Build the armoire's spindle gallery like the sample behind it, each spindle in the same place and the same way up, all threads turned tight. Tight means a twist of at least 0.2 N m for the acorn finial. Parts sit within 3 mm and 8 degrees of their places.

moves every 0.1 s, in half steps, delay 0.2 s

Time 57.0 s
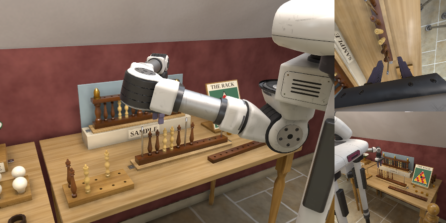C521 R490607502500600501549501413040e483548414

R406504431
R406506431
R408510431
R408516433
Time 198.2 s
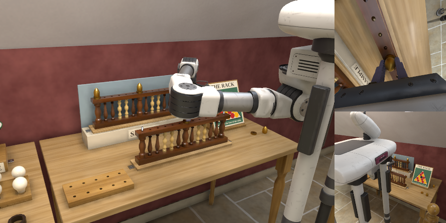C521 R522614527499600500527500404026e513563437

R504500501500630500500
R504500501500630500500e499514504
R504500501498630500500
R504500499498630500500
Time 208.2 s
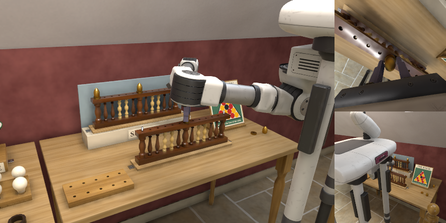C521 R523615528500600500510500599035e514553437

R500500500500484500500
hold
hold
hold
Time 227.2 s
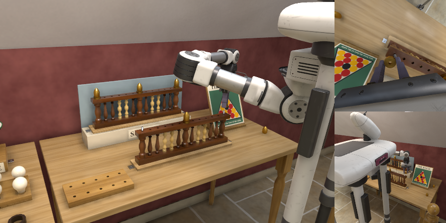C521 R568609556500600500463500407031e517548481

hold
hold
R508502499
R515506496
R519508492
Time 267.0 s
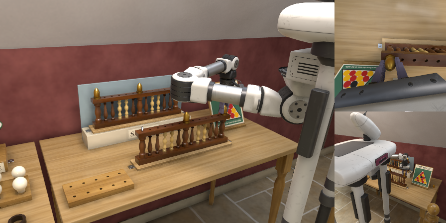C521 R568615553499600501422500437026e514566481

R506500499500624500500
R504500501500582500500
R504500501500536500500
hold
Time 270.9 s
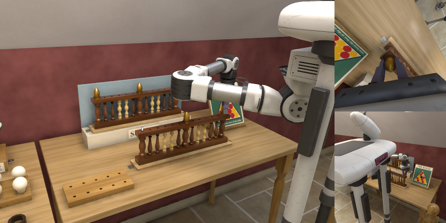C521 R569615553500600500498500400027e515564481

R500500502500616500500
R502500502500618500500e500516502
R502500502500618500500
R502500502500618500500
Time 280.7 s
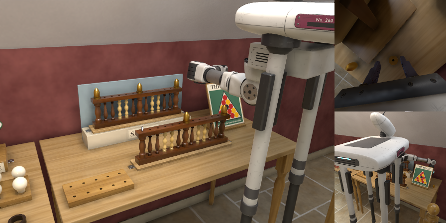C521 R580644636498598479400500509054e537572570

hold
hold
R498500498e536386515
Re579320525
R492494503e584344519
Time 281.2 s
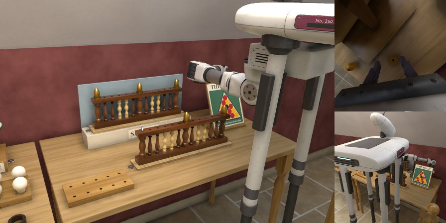C521 R580644636498598479400500509054e537572570

R494498503e555432509
hold
hold
hold
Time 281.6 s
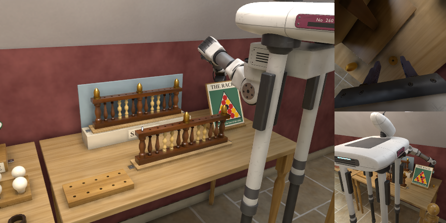C521 R580644636498598480400500509054e549546574

hold
hold
R497512506498496500500
R496524514496492499500e494548511
R496540512e490562513
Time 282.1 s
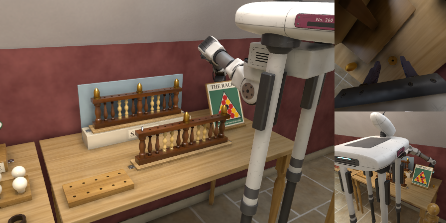C521 R580644636498598480400500509054e550546574

R497548504498498500500e485560506
R500546498e486552502
R500538500e490542501
R498522502e492526499
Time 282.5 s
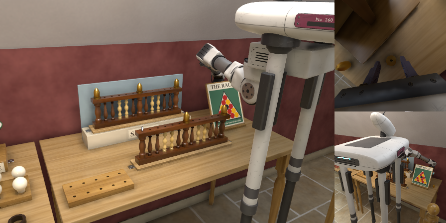C521 R579651638499597477400501506054e548556575

R500508500e496510499
R500506500e500502500
R500506500500500498460e500504502
R500506500500500498460
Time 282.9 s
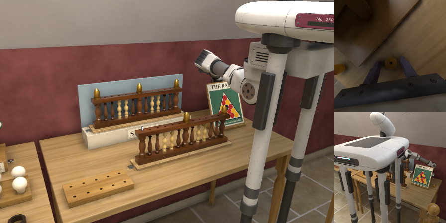C521 R579655638499597477400500505054e547561575

R500506500500500500460
R502506500500500500460
R504506499498500498463
hold
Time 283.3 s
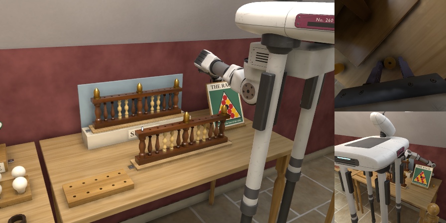C521 R578655638499597478400500505037e546561575

hold
hold
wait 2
R500484500500502500500e491498495
R496462499e481492489
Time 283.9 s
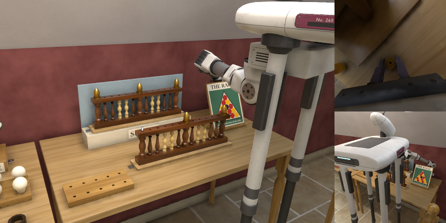C521 R579655638500597477400501505031e547562575

R485434504502502500500
R477422507502502500500
R473418508504502501500
R471422508502502500500
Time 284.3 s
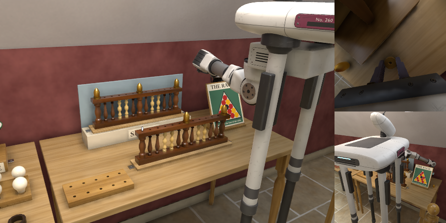C521 R578649638499597478400501506031e544560574

R469422508502504500500
R469422508502504500500
R467422506504502501500e482468482
R466424501504500501500e477474479
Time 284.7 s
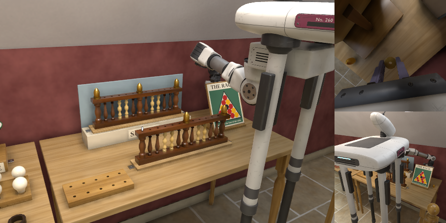C521 R572632640499598480400500508031e541551571

R463428491504498501500e469474472
R460430481504496501500e462480469
R458434468504494503500e453484459
R453438457502490500500e444490450
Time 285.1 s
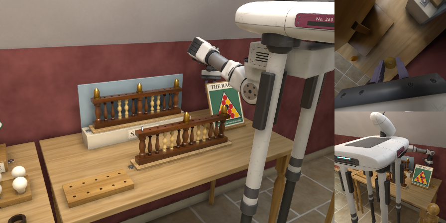C521 R565617640498598483400500509031e536545566

R447442441502486500500e438480435
R439444425502482500500e430484420
R439450413504478503500e430482408
R440460407502476500500e435482401
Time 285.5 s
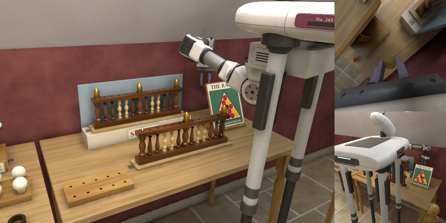C521 R555604631499599485400499502031e525542556

R442468404502476500500e437494397
R443472400502474500500e442500391
R443476398502474500500
R443476398502474500500
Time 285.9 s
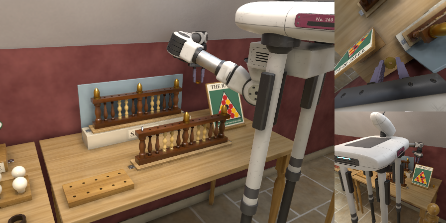C521 R543595613500599487401498486031e511538536

R443476398502474500500
R443476398500474500500
R443476398500474500500
R443476400502474500500e500486381
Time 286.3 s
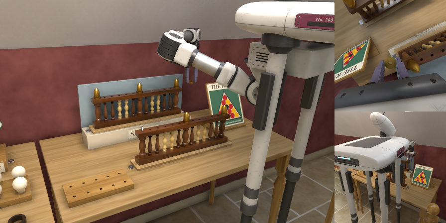C521 R531591593501600490405498469031e503536512

R443476400502474500500e508486380
R443476398502474500500e514492383
R443476398502474500500e519498386
R443478398502474500500e527500391
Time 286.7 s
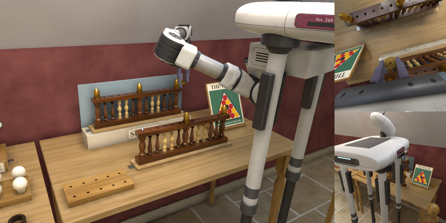C521 R519586572502600492412498452031e502534488

R441480399502474500500e532504395
R441482399500472500500e535508402
R439490399500468498500e538510408
R439496399500464498500
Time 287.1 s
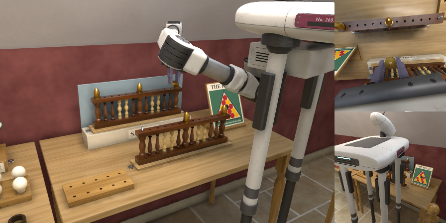C521 R508581552503600494423499437031e507534465

R437506401499460496500
R436516403499458494500
R435534409497452492500
R439548415495448491500e526516457
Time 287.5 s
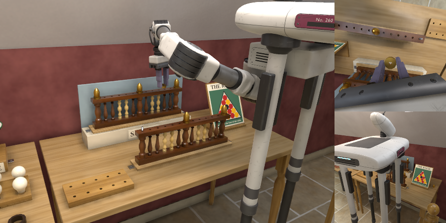C521 R495580532506600496440501420031e514537447

R442562424494442487500e520506472
R442572432494440487500e513510480
R447582441496444487500e502528484
R454588452495452489500e496538487
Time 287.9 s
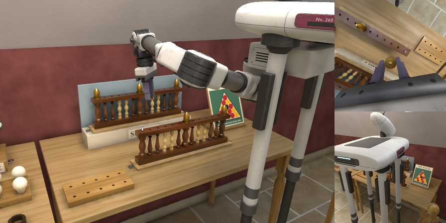C521 R482589514515599497473502404031e519540438

R470578468497468494500e493536493
R484560484498484498500e495528495
R495532495500494500500
hold
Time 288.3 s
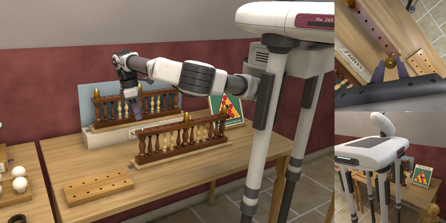C521 R473606504523597501506500400031e519547436

hold
hold
hold
R510502497
R521504495
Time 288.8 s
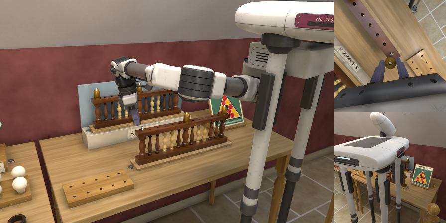C521 R472610504523597502509500400031e519549435

R527504494
R525504493
R515506496
R506506499
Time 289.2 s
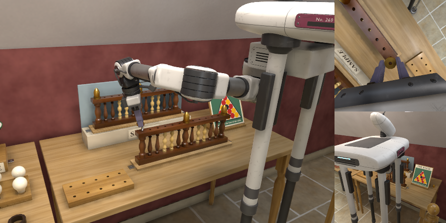C521 R476611503523597502509499400031e521549433

R502510500
R500512500
R500510500
hold
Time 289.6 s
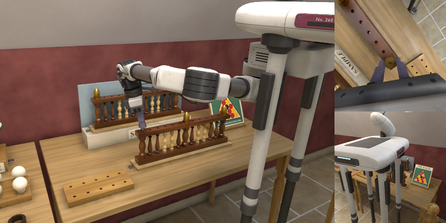C521 R477612502523597502509499400031e522549432

hold
hold
R500506498506500501500
R500510498510500499500
R501512496512500500500
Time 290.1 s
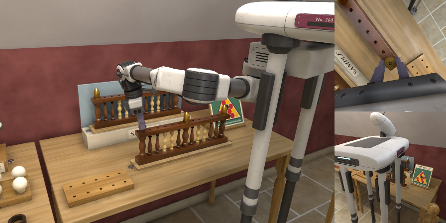C521 R477613502523597502509500400031e522550432

R500512498510500499500
R500510498506500501500
R500510498500500500500
R500508498490500499500
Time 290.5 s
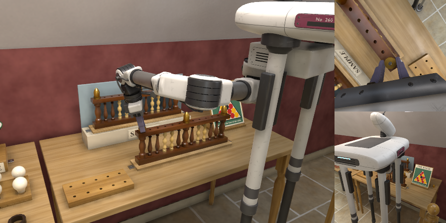C521 R477616502523597510509508401031e524554429

R500508500482500498500
R500506500486500500500
hold
R500504500500500500500
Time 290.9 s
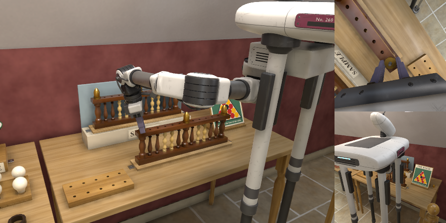C521 R477617502524597502509500400031e522553431

hold
hold
R500504500498500500520
hold
R500504500500500500500
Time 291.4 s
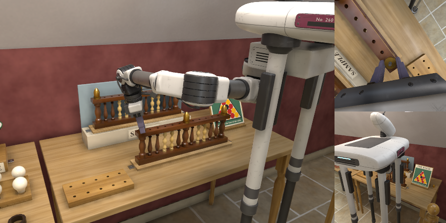C521 R477617502524597502509500400031e521552432

hold
hold
R500500502
R500488502
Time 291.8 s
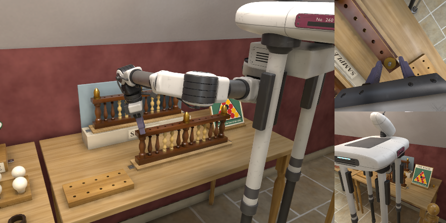C521 R477617502524597502509500400051e521552432

R500468500
R513454512500500502500
R536450533499500504500
R559456556499500508500
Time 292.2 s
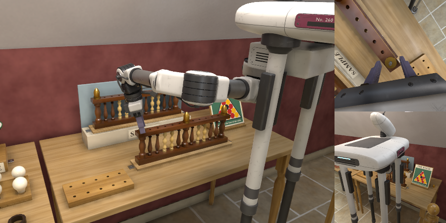C521 R477615502524597502509500400051e521551432

R573464570499498510500e502458514
R581472577499498510500e497456522
R582478580499498510500e490466527
R584480582499498510500e473496533
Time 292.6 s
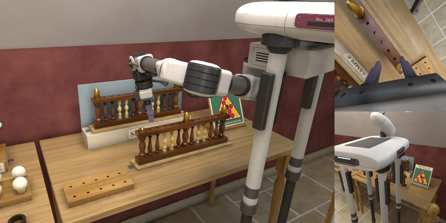C521 R487606512519598501509499400051e522544433

R582480582500498512500e469498538
R582480582500500512500e459502549
R582482580499500510500e456498561
R584482580499498510500e454490575
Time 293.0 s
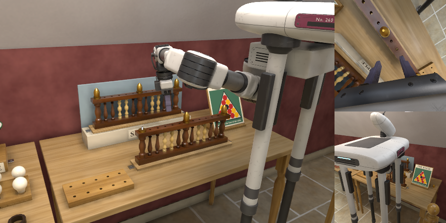C521 R504602528511599500511499401051e518540440

R582482582499498510500e450494588
R584480582501498510500e446506602
R582482582499498510500e448506614
R582482580498498512500e459498628
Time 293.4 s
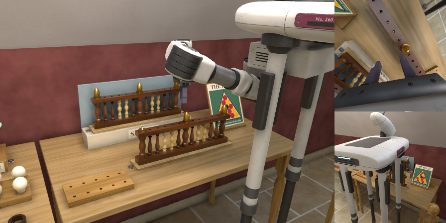C521 R521598544503600499511498401051e509538455

R582482580498498512500e472490637
R584482580501498510500e489478642
R582482582499498510500e495486647
R582482580499500510500e511482647
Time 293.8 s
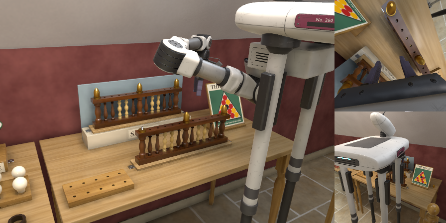C521 R538594560494600498513498401051e501538480

R582482582498500512500e521490648
R584482582500498512500e535490646
R584482580498498512500e548486638
R582482580499498510500
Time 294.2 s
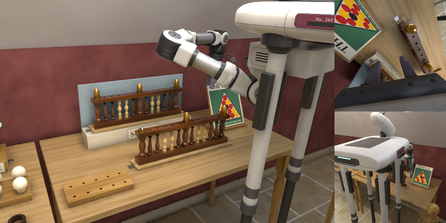C521 R555590576487599497514498401051e503534510

R582480580498500512500
R584480582500500512500e575500619
R584482582500500512500e579512615
R584486580499498510500
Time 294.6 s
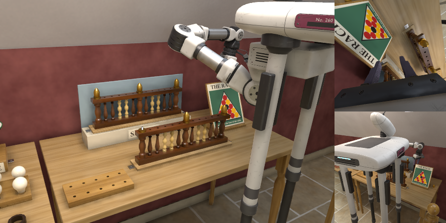C521 R572587592479598495515498401051e515530536

R584488580498498512500
R584496580500500512500
R582510580500500512500
R577530577501500510500
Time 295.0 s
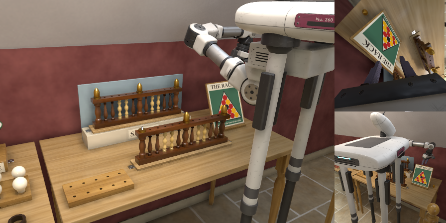C521 R589583608471596494517498401051e534531558

R571554570501500510500e599526558
R559578556501500508500e584534548
R545596542501500506500
R529610528499500504500
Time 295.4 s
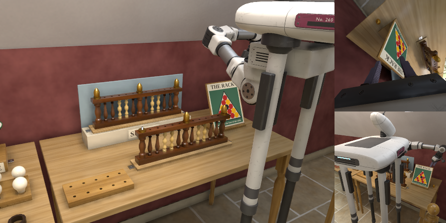C521 R606588623464593493517499401051e555534572

R516618516
R507620509
R502620502
R500620500
